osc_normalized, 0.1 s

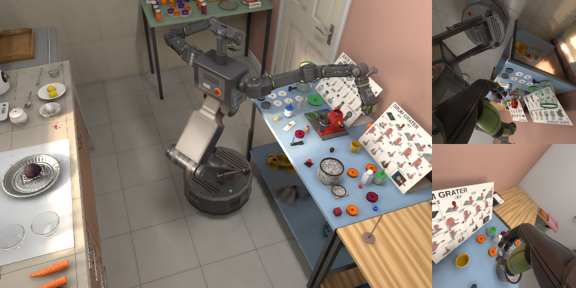R 277 -762 329, 0 0 -100, -32 -95 0, 18, tips 15 29 124, 24 62 125, 6 62 125, -10 43 56, -22 41 51. L 400 164 299, 41 -91 -2, 47 19 86, 61, tips 15 -9 124, 24 -84 125, 6 -85 125, -10 -40 66, -22 -39 60. Base. Camera -1312 -1112 1569, 52 45 -72, 66 -75 0

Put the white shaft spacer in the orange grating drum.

[0.003, -0.004, -0.004, 0.000, 0.000, 0.000, 0.93, 0.000, 0.000, 0.000, -0.005, -0.011, -0.002, 0.000, 0.000, 0.000, 0.000, 0.000, 0.000, -0.003, 0.006, 0.000, 0.003, -0.004, -0.001, 0.005, -0.001, 0.000, -0.26, 0.000, 0.000, 0.000, 0.000, 0.000, 0.000, 0.000, 0.000, 0.000, 0.000, 0.000, 0.000, 0.000, 0.000, 0.000, -0.068, -0.117, -0.084]
